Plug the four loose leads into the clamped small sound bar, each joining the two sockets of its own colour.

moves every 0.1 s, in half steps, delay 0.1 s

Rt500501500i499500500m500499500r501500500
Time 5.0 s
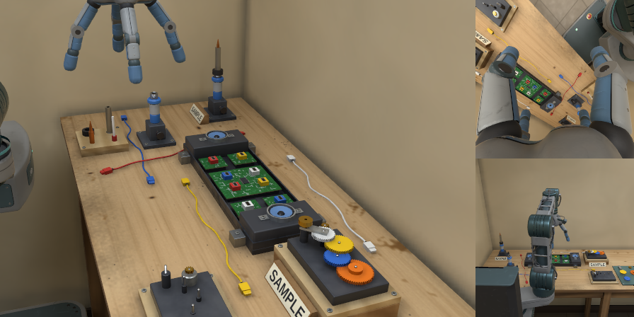C526 R455574482500600500467500594160t500407658i593500658m500593658r407500658e387528468

R506506503500510500500t500512500i488500500m500488500r512500500
R513516507500526500500
R519526512500540500500t500511499i489500499m500489499r511500499
R521528514500546500500t500510499i490500499m500490499r510500499
R521528514500548500500t500511500i489500500m500489500r511500500
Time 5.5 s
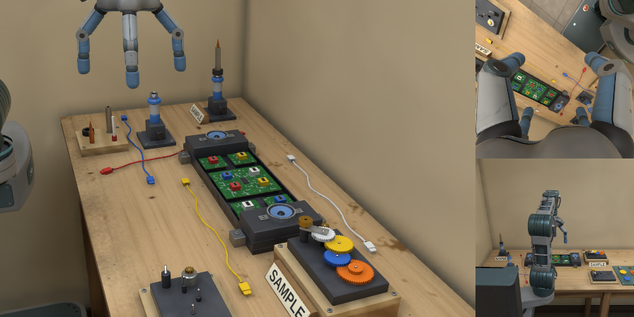C526 R458577484500600500487500599141t500420657i580500658m500580658r420500658e389528469

R521530514500548500500t500513500i488500500m500488500r512500500
R521530512500548500500t500513500i488500500m500488500r512500500
R521530512500548500500t500512500i488500500m500488500r512500500
R521530512500548500500t500512500i488500500m500488500r512500500
R521530512500546498500t500512500i488500500m500488500r512500500
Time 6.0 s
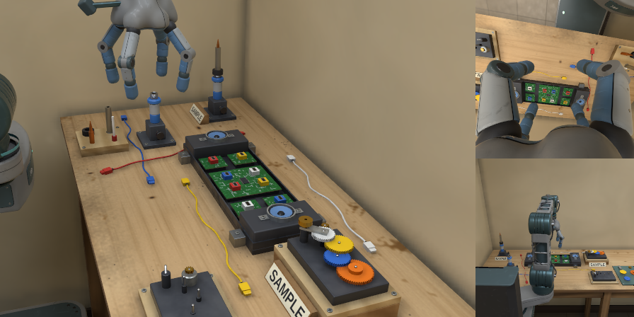C526 R464586487499600500535501594101t500441657i562500658m500562658r438500658e395528472

R519528512500546498500t500512500i488500500m500488500r512500500
R519528512500548500500t500512500i488500500m500488500r512500500
R519530512500548500500t500512500i488500500m500488500r512500500
R519530512500548500500t500512500i488500500m500488500r512500500
R515528511502548498500t500512500i488500500m500488500r512500500
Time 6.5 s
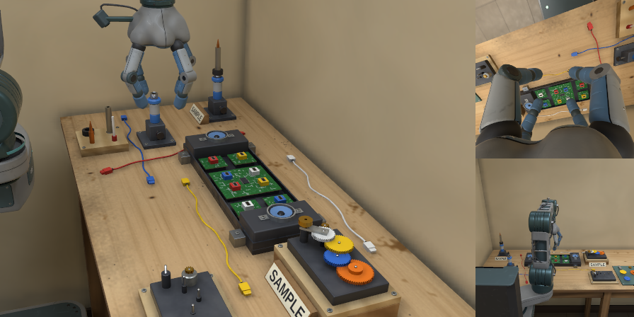C526 R469594490500600500571501570065t500460657i544500658m500544658r456500658e400528474

R517528511500548498500t500511500i487500500m500487500r513500500
R515530509500548500500t500505500i488500500m500488500r512500500
R517530511500548500500t500504500i494500500m500494500r506500500
R515532511500548500500t500501500
R515532513500548498500t500505499i495500498m500495498r505500498e518502502
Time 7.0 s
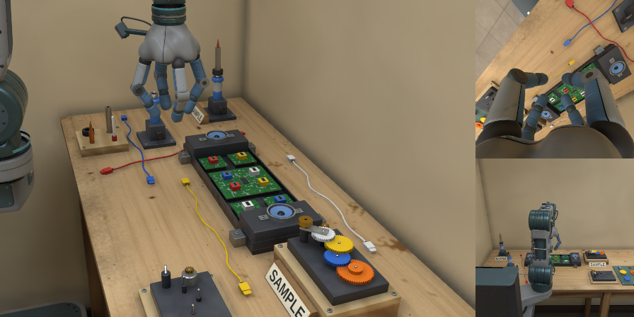C526 R473601493500600500593500538042t500470658i531500658m500531658r469500658e403528476

R515536513500548498500t500501499i498500499m500498499r502500499
R513542511498548498500t500504499i493500498m500493498r507500498
R513548513498546496500t500499501i500500501m500500501r500500501
R511552513496546496500
R509554511496542496500
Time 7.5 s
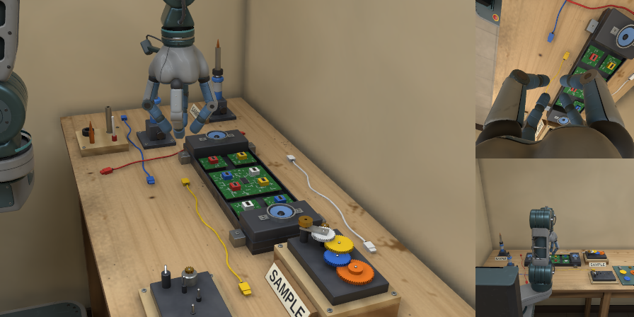C526 R477613496501600498600498491036t500473657i527500657m500527657r473500657e410529479

R511558513494538496500t500499500
R509558513494534496500
R507558511492530495500
R505556508492524495500
R503552508492520495500
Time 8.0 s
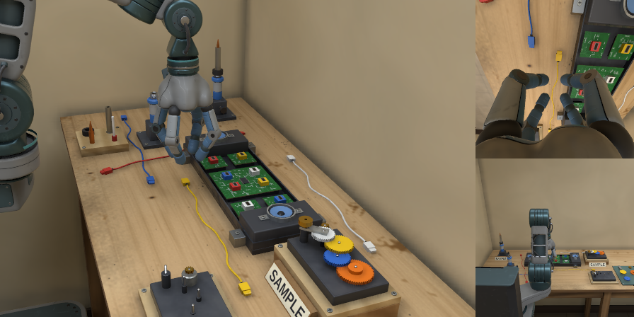C526 R479627499503600492593494464037t500472657i528500658m500528658r472500658e416530483

R502538504494514497500
hold
R500502500
hold
hold
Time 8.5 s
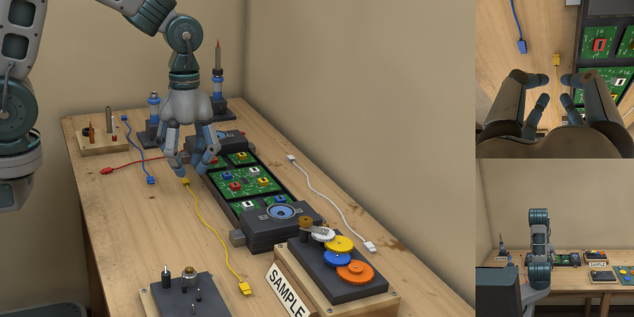C526 R480633500504599488590492457037t500472657i528500658m500528658r472500658e420531486

R497518506502500500500
R493534511504500500500
R493542513504500500500
R493540513504498500500
R495538508
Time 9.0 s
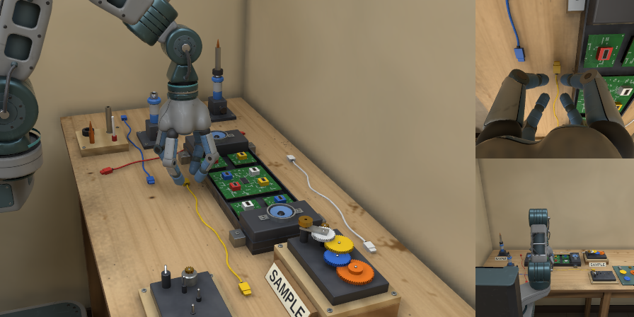C526 R479641502503600491590493457037t500472657i528500658m500528658r472500658e423532488

R498532504502500502500
R500518502
R500506500
R496502498498500498500
R494502497492500497500
